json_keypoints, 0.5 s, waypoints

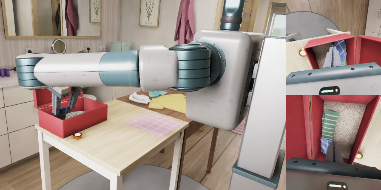R 768 86 107, 24 9 -97, -97 -2 -24, 3. L 768 178 101, 25 -9 -96, 97 2 25, 3. Base. Camera -161 769 534, 55 -78 -30, -80 -59 7
{"right": {"points": [739.1, 75.7, 223.5, 778.9, 86.5, 110.2, 757.0, 86.0, 104.7]}, "left": {"points": [738.2, 189.4, 216.9, 779.1, 178.6, 104.0, 756.7, 178.1, 98.3]}, "base": [0.0, 0.0, 0.000]}

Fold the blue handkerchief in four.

{"right": {"points": [726.2, 75.4, 212.2, 753.3, 86.7, 95.4, 733.5, 86.3, 92.5]}, "left": {"points": [724.6, 188.0, 204.9, 752.8, 178.0, 88.2, 733.0, 177.6, 85.2]}, "base": [-0.1, 0.0, 0.000]}
